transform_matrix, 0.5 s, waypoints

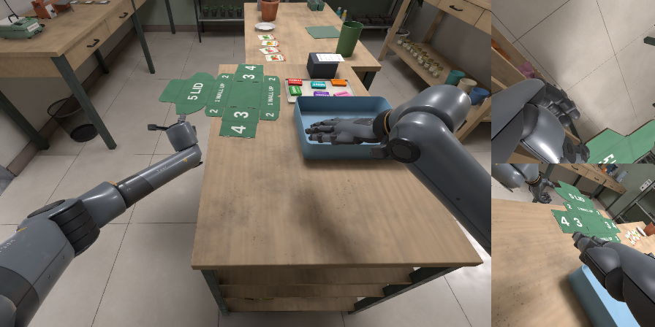R 501 -223 910, 1 1 -100, 87 50 1, 28, tips 58 103 74, 33 143 97, 6 153 101, -22 144 97. L 804 230 781, 99 11 0, 1 -9 100, 37, tips 17 -20 124, 26 -74 125, 6 -74 124, -15 -75 121. Base. Head 0 49. Camera 128 0 1316, 66 0 -75, 0 -100 0
right matrix: -0.501 0.865 0.011 0.501 0.865 0.501 0.007 -0.223 0.001 0.013 -1.000 0.910; gripper: 0.028; thumb: 0.058 0.103 0.074; index: 0.033 0.143 0.097; middle: 0.006 0.153 0.101; ring: -0.022 0.144 0.097
left matrix: -0.111 0.011 0.994 0.804 0.990 -0.087 0.111 0.230 0.087 0.996 -0.001 0.781; gripper: 0.037; thumb: 0.017 -0.020 0.124; index: 0.026 -0.074 0.125; middle: 0.006 -0.074 0.124; ring: -0.015 -0.075 0.121
base: 0.000 0.000 0.000
head: 0.000 0.850

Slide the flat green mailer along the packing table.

right matrix: -0.501 0.865 0.010 0.502 0.865 0.501 0.007 -0.223 0.001 0.012 -1.000 0.910; thumb: 0.058 0.104 0.074; index: 0.034 0.143 0.096
left matrix: -0.110 0.012 0.994 0.841 0.990 -0.086 0.110 0.240 0.087 0.996 -0.003 0.781; gripper: 0.019; thumb: 0.018 -0.030 0.122; index: 0.025 -0.067 0.124; middle: 0.006 -0.069 0.124; ring: -0.015 -0.070 0.121
